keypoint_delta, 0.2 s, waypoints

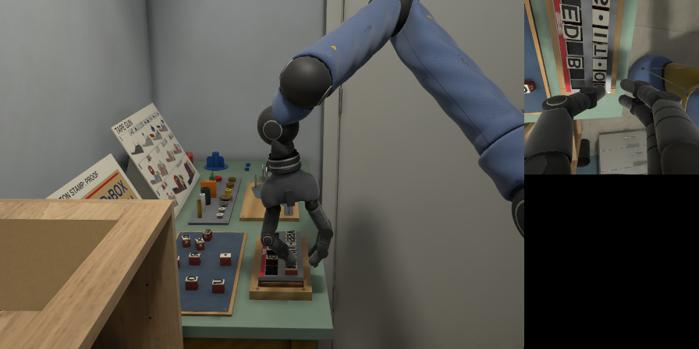R 71 441 896, 17 99 -1, 98 -17 -4, 23, tips 0 -21 176, 15 24 178, -15 24 178. Base. Camera 523, 0 29 96, 100 1 0

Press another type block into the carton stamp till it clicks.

R491490501490502500509499500t500491504i500500500m500499500 B500500500
